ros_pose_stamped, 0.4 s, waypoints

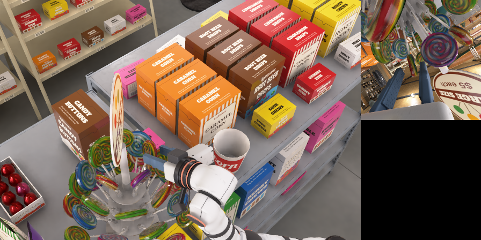R 565 -290 433, 74 -54 -41, 67 69 28, 43. Camera 488 274 1282, 1 -63 -78, -100 -4 2
pose: {position: {x: 0.5645, y: -0.2902, z: 0.4331}, orientation: {x: 0.382, y: 0.747, z: -0.088, w: 0.538}}
gripper: {position: 0.0433}

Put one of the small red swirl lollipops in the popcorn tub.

pose: {position: {x: 0.5749, y: -0.3064, z: 0.4227}, orientation: {x: 0.382, y: 0.746, z: -0.089, w: 0.539}}
